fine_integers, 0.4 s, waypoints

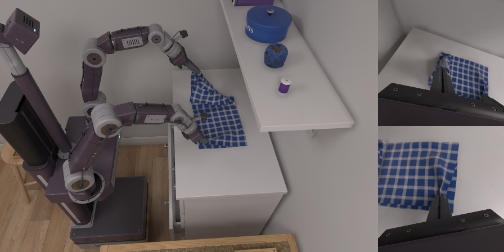R 568 -9 882, 47 17 -87, 33 -94 0, 2. L 547 249 1076, 64 8 -76, 13 -99 0, 2. Camera 454 -729 1842, 4 64 -76, 100 -6 0
56814,-892,88196,-29096,-4987,-7783,236,54710,24915,107599,-29029,-1840,-10610,225

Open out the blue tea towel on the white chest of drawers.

56028,-2597,92989,-29098,-5120,-7754,369,54010,26087,108195,-29029,-1848,-10608,329
